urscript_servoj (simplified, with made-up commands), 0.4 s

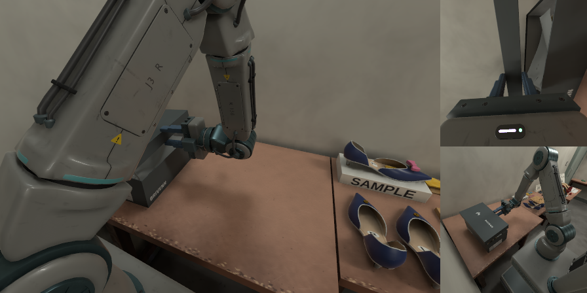R joints 14 37 4 124 72 87 -75, 445 145 165, -8 99 -12, 8 -11 -99, 35. Torso joints 459. Base. Camera 43 -219 449, 77 37 -52, 44 -90 1
servoj([0.2391, 0.6487, 0.0612, 2.1602, 1.2638, 1.5138, -1.3081])
rq_move(173)
set_torso([0.459])
set_base([0.000, 0.000, 0.0000])

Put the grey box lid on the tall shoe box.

servoj([0.2436, 0.6789, 0.0607, 2.1676, 1.2605, 1.5052, -1.3438])
rq_move(185)
set_base([0.000, 0.000, 0.0001])
